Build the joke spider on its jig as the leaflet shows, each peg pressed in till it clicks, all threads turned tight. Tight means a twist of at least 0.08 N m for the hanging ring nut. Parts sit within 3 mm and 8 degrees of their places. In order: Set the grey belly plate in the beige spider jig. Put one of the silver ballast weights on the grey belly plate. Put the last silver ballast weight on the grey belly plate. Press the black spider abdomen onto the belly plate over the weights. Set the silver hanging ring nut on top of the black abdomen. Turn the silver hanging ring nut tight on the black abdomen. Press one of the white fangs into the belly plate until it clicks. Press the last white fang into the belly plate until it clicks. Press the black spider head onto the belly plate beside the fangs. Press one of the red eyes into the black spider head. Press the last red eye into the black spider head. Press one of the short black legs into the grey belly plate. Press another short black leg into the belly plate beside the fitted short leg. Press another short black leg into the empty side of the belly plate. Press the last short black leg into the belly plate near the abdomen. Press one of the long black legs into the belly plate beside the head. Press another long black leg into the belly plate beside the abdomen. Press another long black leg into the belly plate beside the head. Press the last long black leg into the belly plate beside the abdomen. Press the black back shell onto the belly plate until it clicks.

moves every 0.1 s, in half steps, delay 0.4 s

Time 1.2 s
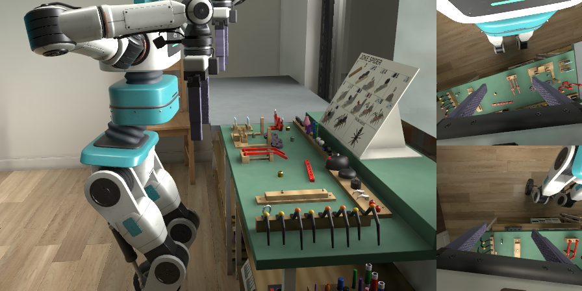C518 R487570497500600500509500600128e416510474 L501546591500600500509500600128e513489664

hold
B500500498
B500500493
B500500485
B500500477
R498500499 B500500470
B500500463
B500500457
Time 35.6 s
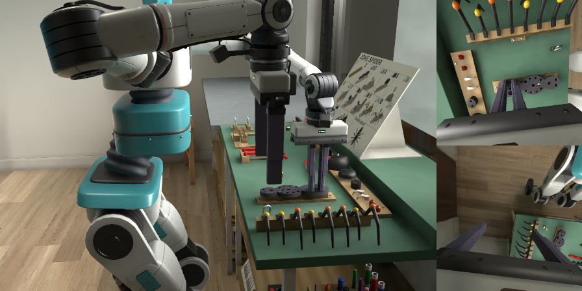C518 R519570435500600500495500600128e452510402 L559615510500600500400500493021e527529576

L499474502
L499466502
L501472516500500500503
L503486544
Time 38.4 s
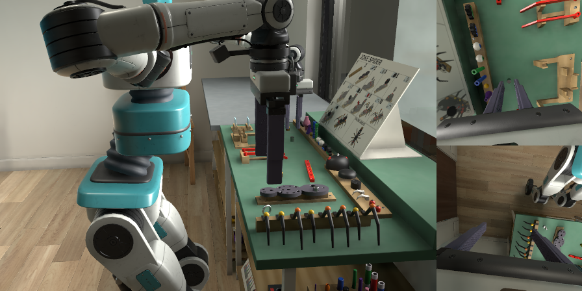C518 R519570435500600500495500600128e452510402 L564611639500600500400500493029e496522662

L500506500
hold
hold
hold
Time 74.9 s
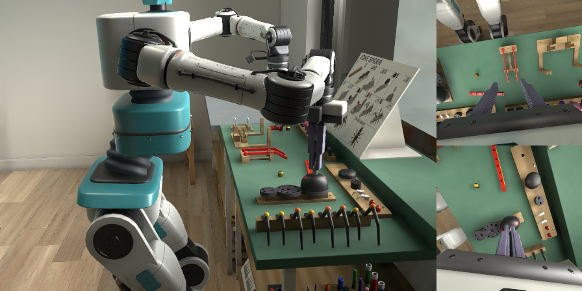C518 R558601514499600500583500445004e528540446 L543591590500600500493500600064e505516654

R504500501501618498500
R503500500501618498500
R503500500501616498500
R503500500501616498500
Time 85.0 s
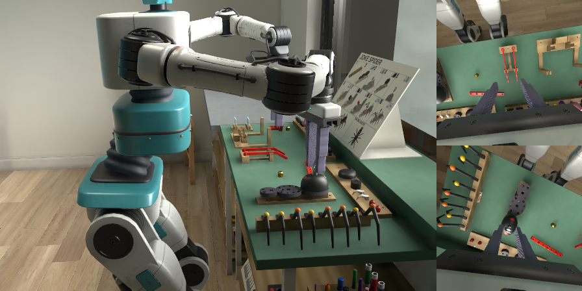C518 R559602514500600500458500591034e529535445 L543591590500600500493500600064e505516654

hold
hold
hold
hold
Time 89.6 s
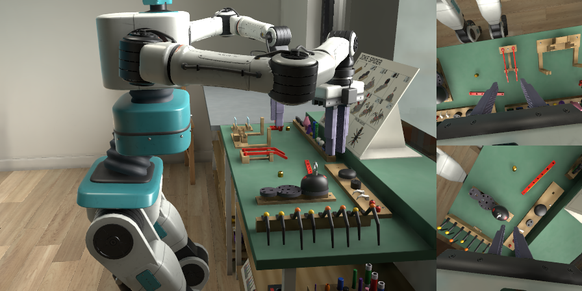C518 R572591513500600498579501561022e532532451 L543591590500600500493500600064e505516654

R526562499501460496500
R510554500500484497500
R502542501
R499530502
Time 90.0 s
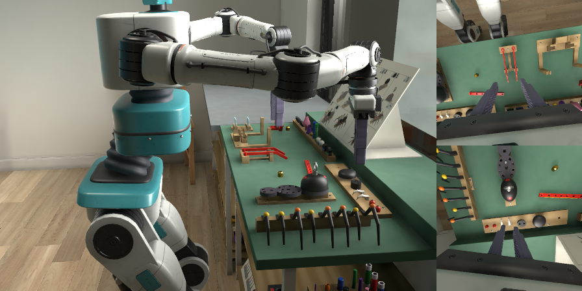C518 R588599513504600499512501599022e534533458 L543591590500600500493500600064e505516654

R500518500
R500510500
R500506500
hold
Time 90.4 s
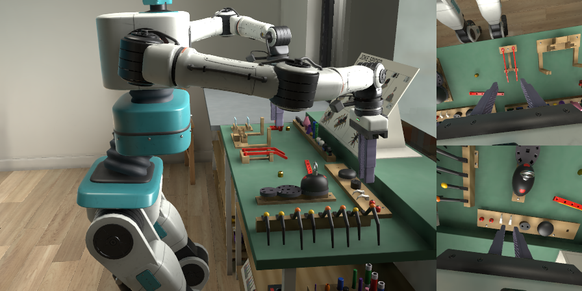C518 R591610513506600500493501600022e534538460 L543591590500600500493500600064e505516654

hold
hold
R499506502
R499514502503500500500
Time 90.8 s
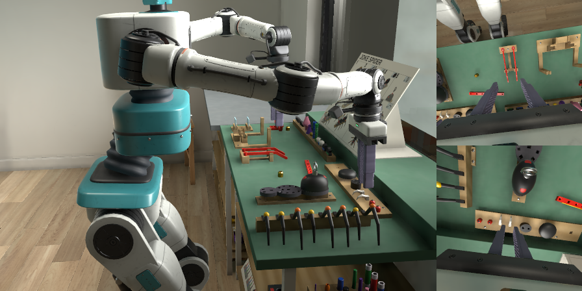C518 R591613513506600500494501600022e534539460 L543591590500600500493500600064e505516654

R499526502
R500530500
R499522502
R500508500500498500477
hold
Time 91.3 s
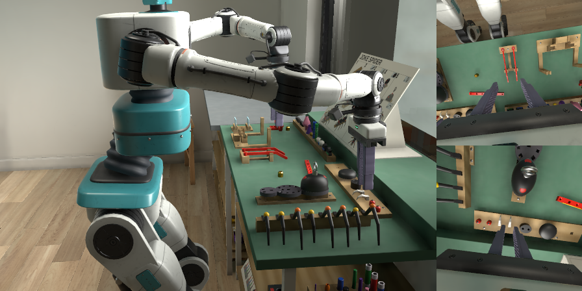C518 R591615513507600501494500600022e533541460 L543591590500600500493500600064e505516654

R500500500500500500500
hold
hold
hold
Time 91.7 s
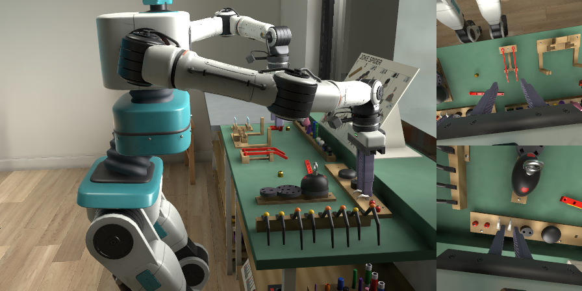C518 R591619513506600501493499600022e533542461 L543591590500600500493500600064e505516654

R500498500
R500486500
R498470499
R494442495
R481424491
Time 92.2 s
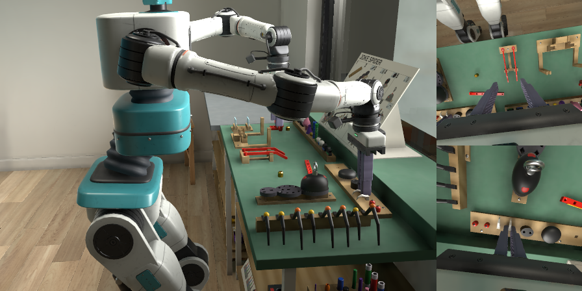C518 R591619513506600501493499600007e533542461 L543591590500600500493500600064e505516654

R450434476499500502500
R417460462499500504500
R395484458
R383496464500500507500
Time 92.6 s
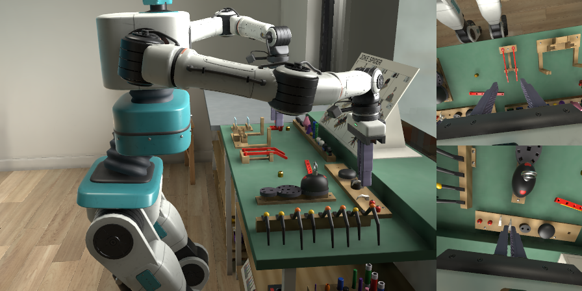C518 R589608512507600501493499600007e533537457 L543591590500600500493500600064e505516654

R378502478
R378504495500500507500
R378504515
R379504533498500506500
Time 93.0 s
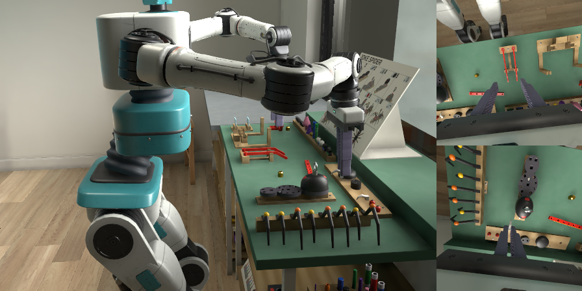C518 R572602505506600501493500600007e528535443 L543591590500600500493500600064e505516655

R388508545500500507500
R402516547
R433524535
R463528520500500503500
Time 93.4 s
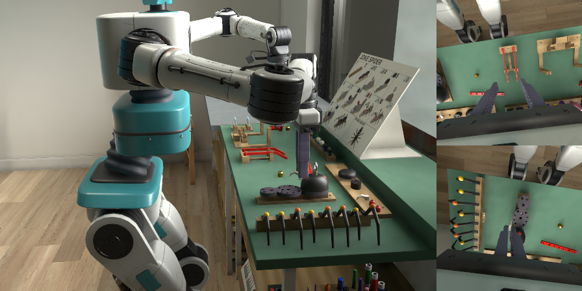C518 R545602505503600501493500600007e522536433 L543591590500600500493500600064e505516655

R487528508
R496524502
R500516500
R500510500
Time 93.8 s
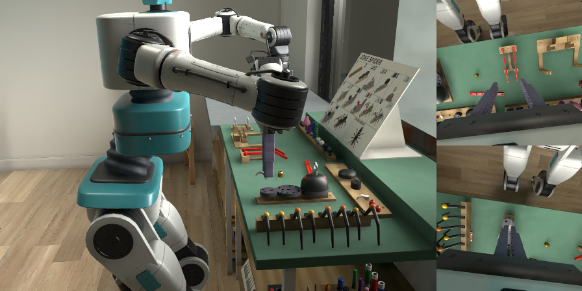C518 R527606513501600500493500600007e524540438 L543591590500600500493500600064e505516654

R500506500
R502504501
hold
R500500500
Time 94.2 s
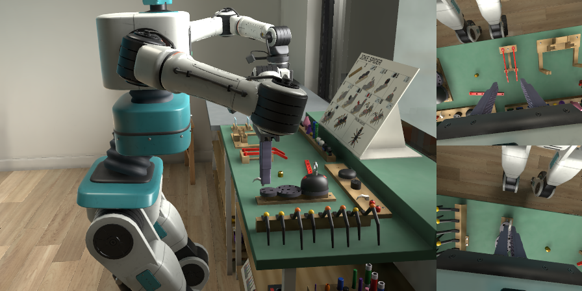C518 R526610514500600500493500600007e524543439 L543591590500600500493500600064e505516654

hold
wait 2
R501504498500502500500
R501510498500504500500
R500512497
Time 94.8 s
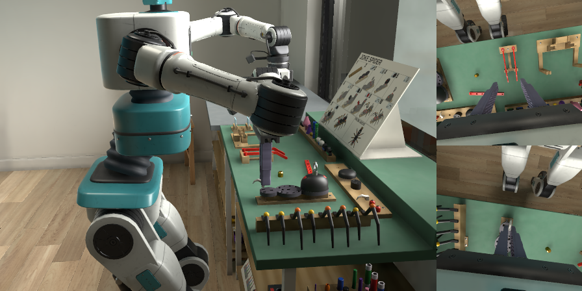C518 R526611514500600501493499600007e524543439 L543591590500600500493500600064e505516654

R498510499
R500508500498500499500
R500512500
R500512500
R500510500
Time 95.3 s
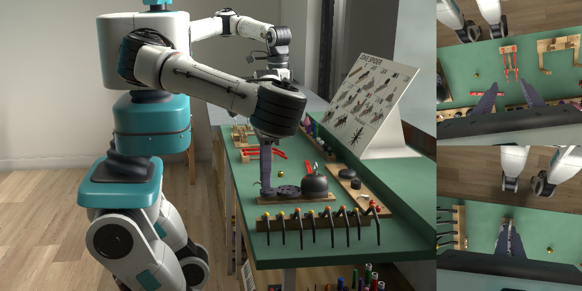C518 R526613514500600501495499600007e523544438 L543591590500600500493500600064e505516654

R500514500
R500518500
R500522500
R500526500
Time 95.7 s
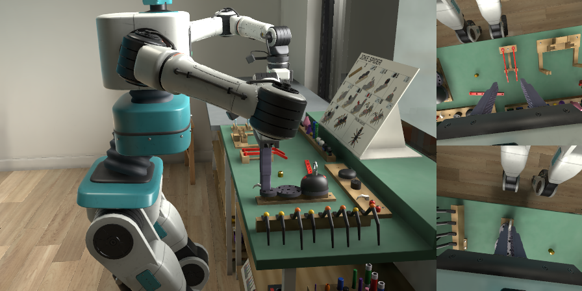C518 R526614514500600500495500600007e524545439 L543591590500600500493500600064e505516654

R500532500
R500536500
R501500498 L503502500
hold
hold
